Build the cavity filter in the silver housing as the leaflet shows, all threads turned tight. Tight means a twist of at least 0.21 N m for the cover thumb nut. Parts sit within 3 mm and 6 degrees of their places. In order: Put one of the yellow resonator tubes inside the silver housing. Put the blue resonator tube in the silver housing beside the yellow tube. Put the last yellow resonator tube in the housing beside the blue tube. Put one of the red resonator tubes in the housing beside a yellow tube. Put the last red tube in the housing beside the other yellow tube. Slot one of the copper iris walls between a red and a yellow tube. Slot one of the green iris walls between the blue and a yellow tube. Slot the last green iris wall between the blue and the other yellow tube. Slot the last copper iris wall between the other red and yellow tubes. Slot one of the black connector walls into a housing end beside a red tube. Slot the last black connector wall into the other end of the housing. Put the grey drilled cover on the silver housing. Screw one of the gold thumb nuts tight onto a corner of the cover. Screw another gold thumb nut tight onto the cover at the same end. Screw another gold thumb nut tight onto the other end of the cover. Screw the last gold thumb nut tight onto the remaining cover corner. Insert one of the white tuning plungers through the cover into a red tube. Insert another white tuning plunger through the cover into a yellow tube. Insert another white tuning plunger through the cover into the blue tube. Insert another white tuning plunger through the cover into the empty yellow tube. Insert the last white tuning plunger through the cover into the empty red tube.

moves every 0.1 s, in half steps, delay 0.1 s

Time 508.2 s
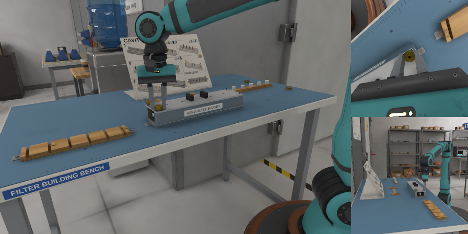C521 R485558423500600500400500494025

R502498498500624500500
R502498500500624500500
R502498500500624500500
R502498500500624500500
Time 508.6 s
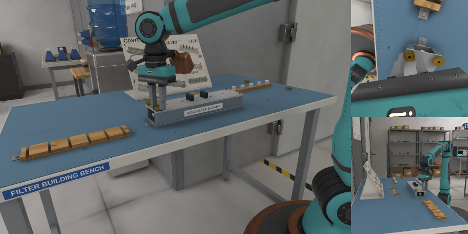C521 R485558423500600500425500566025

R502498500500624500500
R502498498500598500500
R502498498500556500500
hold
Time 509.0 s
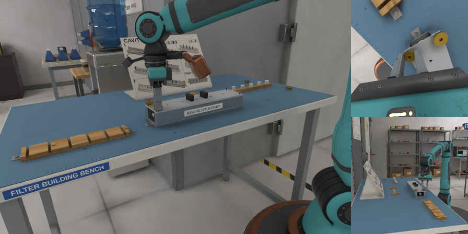C521 R485558423500600500490500600025

hold
hold
R502498500500500500511
hold
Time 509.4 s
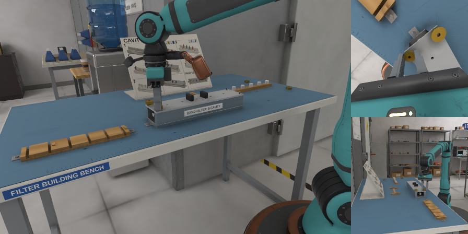C521 R485558423500600500499500600025

hold
hold
R502498498500490500500
R502498498500452500500
R502498498500410500500
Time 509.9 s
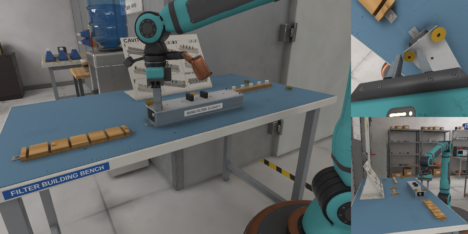C521 R485558423500600500498500600036

R504496497500384500500
R504496497500378500500
R502496500500376500500
R502498500500376500500
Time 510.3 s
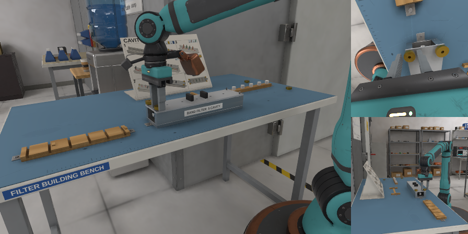C521 R485558422500600499439501579036

R502498500500376502500
R502498498500376502500
R502496498500376502500
R502498498502376502500
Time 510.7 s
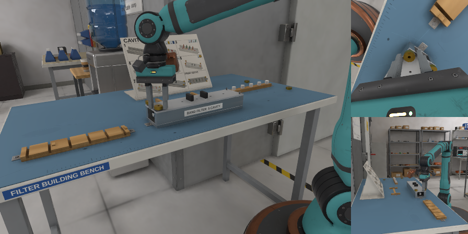C521 R485558423500600499401501513036

R502498500500376502500
R504498499500376502500
R502498500500376500500
R502498498500376500500
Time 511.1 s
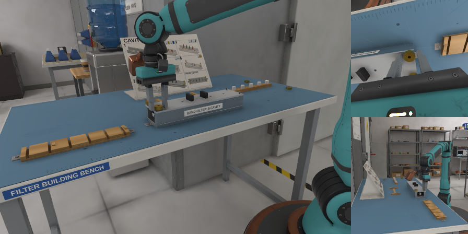C521 R485558423500600500421500439036

R502496498500376500500
R502496498500376502500
R504496499500376502500
R502498500500376500500
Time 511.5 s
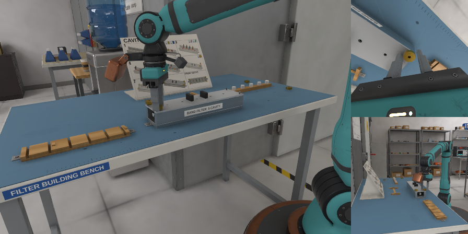C521 R484558423500600500487500401036

R502498500500376500500
R502498498498376500500
R502498498498376500500
R502498498500376500500
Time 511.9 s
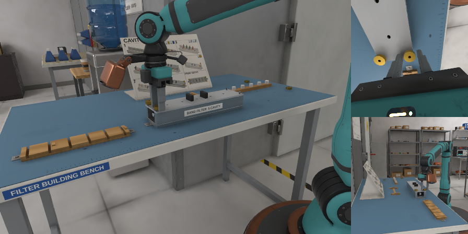C521 R485558423500600500561501421036

R502498500500376500500
R502498500500376500500
R502496500500376498500
R502498498500376498500
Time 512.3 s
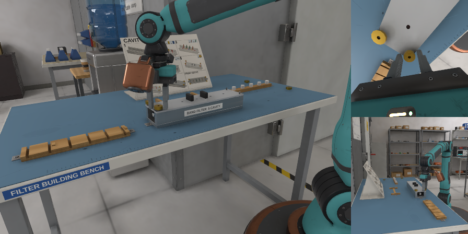C521 R485558423499600500599501487036

R502498498500376500500
R502498498500386500500
R502496500500424500500
R502496498502464500500
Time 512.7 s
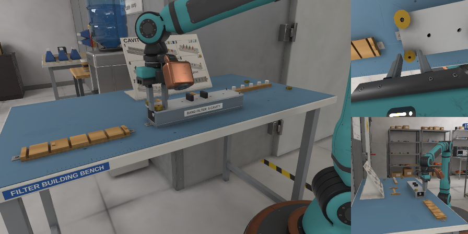C521 R485558423500600499580501560036

hold
R502498498500500500464
hold
hold
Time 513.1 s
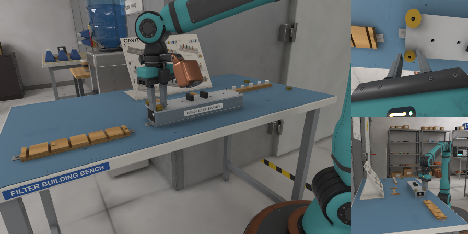C521 R485558423500600500570500572025

hold
R502498500500510500500
R502498500500548500500
R502498500500588500500
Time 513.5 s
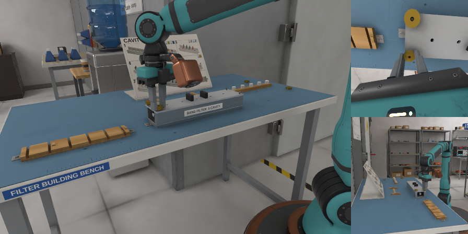C521 R485558423500600500573500569025

R502498498500616500500
R502498498500624500500
R502498498500626500500
R502498500500624500500
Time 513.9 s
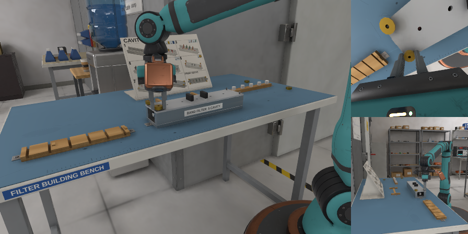C521 R485558423500600500600500506025

R502498500500624500500
R502498500500624500500
R502498500500624500500
R502498500500624500500
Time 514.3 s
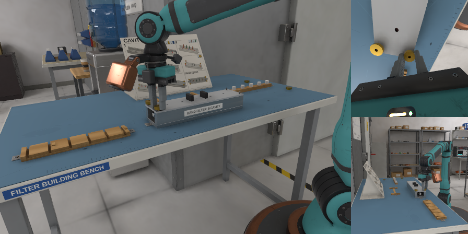C521 R485558423500600500575500433025

R502498500500624500500
R502498500500624500500
R502498498500624500500
R502498498500624500500
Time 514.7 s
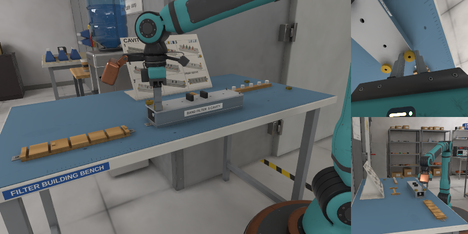C521 R485558423500600500506500400025

R502498498500624500500
R502498498500624500500
R502498498500624500500
R502498498500624500500
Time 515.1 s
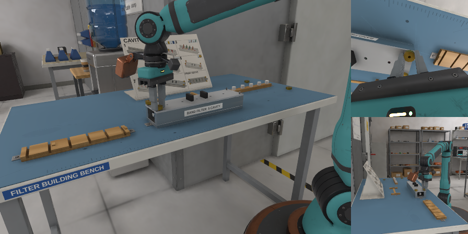C521 R485558423500600500433500425025

R502498498500624500500
R502498498500624500500
R502498498500624500500
R502498498500624500500
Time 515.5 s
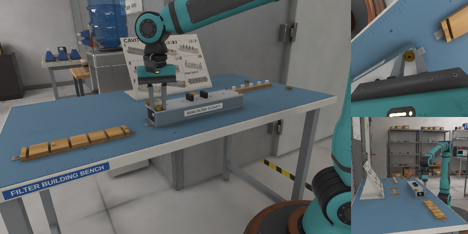C521 R485558423500600500400500494025

R502498498500624500500
R502498498500624500500
R502498498500624500500
R502498498500624500500
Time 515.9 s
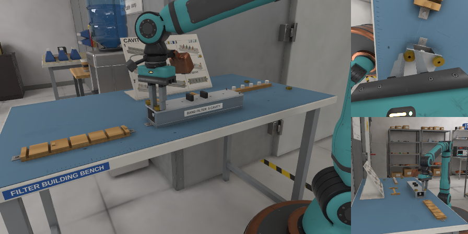C521 R485558423500600500425500566025

R502498498500624500500
R502498498500616500500
R502498498500578500500
hold
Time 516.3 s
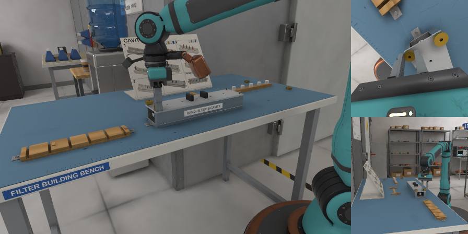C521 R485558423500600500491500600025

hold
hold
R502498498500500500511
hold
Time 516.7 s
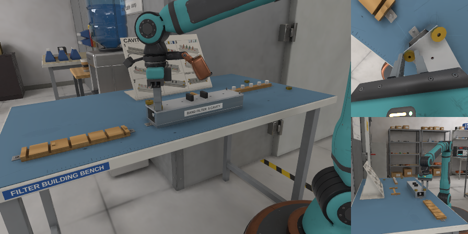C521 R485558423500600500499500600028

hold
R502498500500472500500
R502498500500430500500
R502498500500394500500
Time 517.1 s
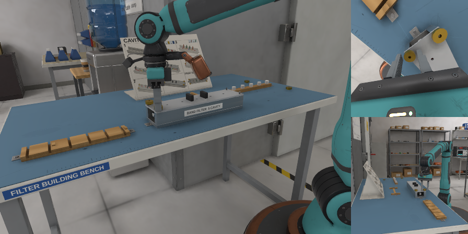C521 R485558422500600500489500599036

R502496498500380500500
R502496498500376500500
R502498498500376500500
R502498500500376500500
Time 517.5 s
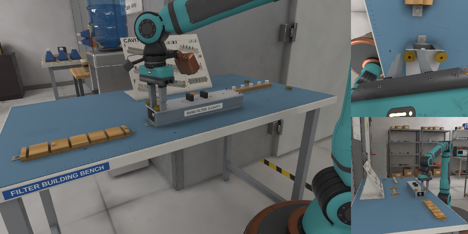C521 R484558422501600500425500566036

R502498500500376502500
R504496499500376502500
R504496497500376502500
R502498498500376500500
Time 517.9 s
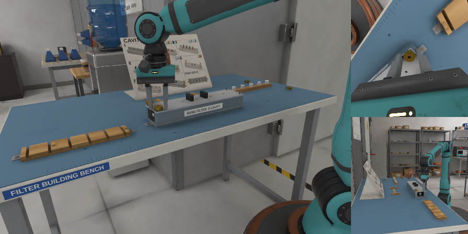C521 R485558423500600500400500493036

R502498498500376500500
R502498500500376500500
R502496500500376502500
R502498500500376502500
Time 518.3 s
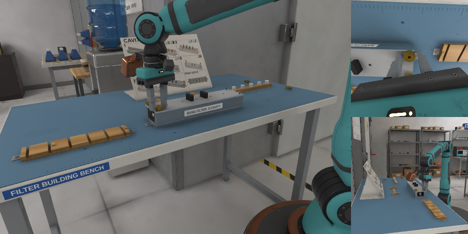C521 R485558423501600500434501425036

R502498498500376502500
R502498498500376500500
R502496498500376500500
R502498500498376500500
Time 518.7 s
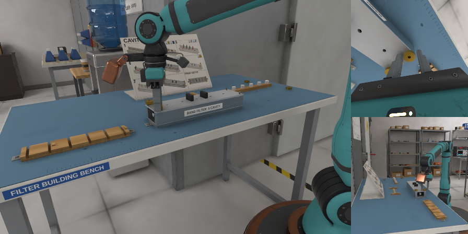C521 R485558422500600501507501400036

R502498500498376500500
R502498500500376500500
R502498498500376500500
R502496498500376500500
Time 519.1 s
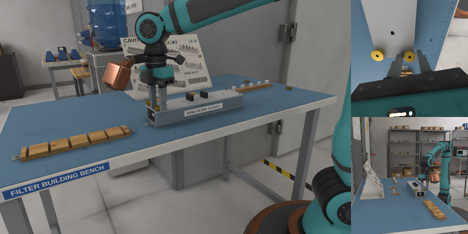C521 R484558423500600500575500434036

R502498498500376500500
R502498500500376500500
R504498499500376498500
R502496500500376498500
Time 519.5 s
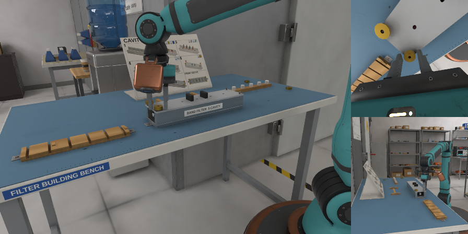C521 R485558423499600500600501507036

R502496498500376500500
R502498498500402500500
R502498498500446500500
hold
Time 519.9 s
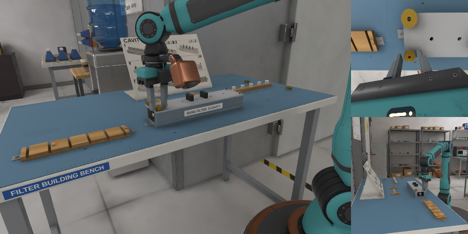C521 R485558423500600499572501569036

R502498498502498500464
hold
hold
hold
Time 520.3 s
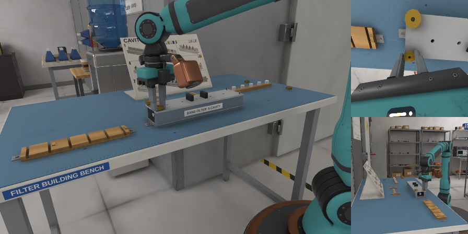C521 R485558423500600500570500572025

hold
R502496498500528500500
R502498498500570500500
R502498498500606500500
R502498498500620500500
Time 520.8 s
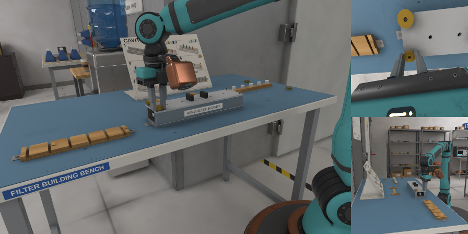C521 R485558423500600500586500552025

R502498498500624500500
R502498498500624500500
R502498498500626500500
R502498498500626500500
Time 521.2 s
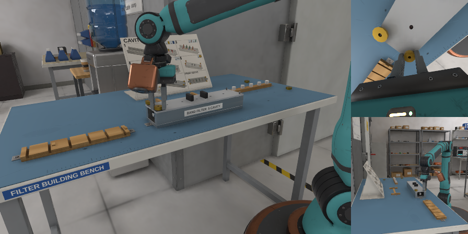C521 R485558423500600500597500477025

R502498498500626500500
R502498498500624500500
R502498498500624500500
R502498498500624500500
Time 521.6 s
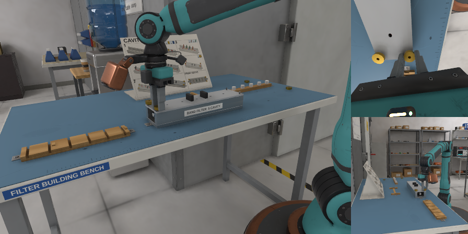C521 R485558423500600500552500415025

R502498498500626500500
R502498498500624500500
R502498498500624500500
R502498498500624500500
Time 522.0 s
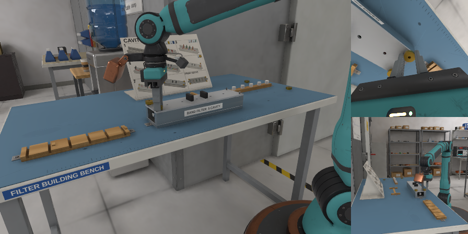C521 R485558423500600500477500403025

R502498498500624500500
R502498498500624500500
R502498500500624500500
R502498500500624500500
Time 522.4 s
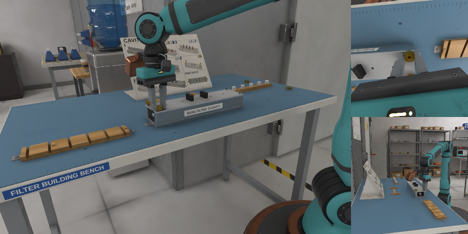C521 R485558422500600500415500448025

R502498500500624500500
R502498500500624500500
R502498500500624500500
R502498500500624500500
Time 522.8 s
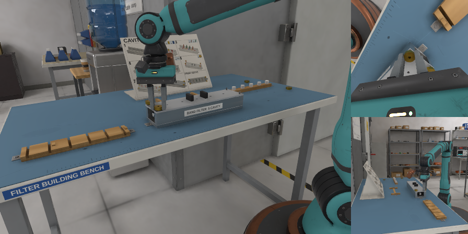C521 R485558422500600500403500523025

R502498500500624500500
R502498500500624500500
R502498500500626500500
R502498500500624500500
